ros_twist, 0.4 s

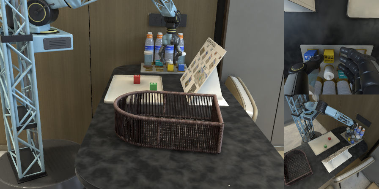R 821 -89 88, 1 2 -100, -82 58 1, 45, tips 0 -36 176, 30 33 178, 0 33 178, -30 33 178. Base. Camera -353 -1631 523, 50 80 -33, 85 -53 2

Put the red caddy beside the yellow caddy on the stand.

twist: {linear: {x: -0.207, y: -0.066, z: 0.064}, angular: {x: -0.01, y: 0.00, z: -1.05}}
gripper: {position: 0.046}
thumb: {thumb_x: 0.000, thumb_y: 0.000, thumb_z: 0.000}
index: {index_x: 0.000, index_y: 0.000, index_z: 0.000}
middle: {middle_x: 0.000, middle_y: 0.000, middle_z: 0.000}
ring: {ring_x: 0.000, ring_y: 0.000, ring_z: 0.000}
cmd_vel: {linear: {x: 0.000, y: 0.000}, angular: {z: 0.000}}
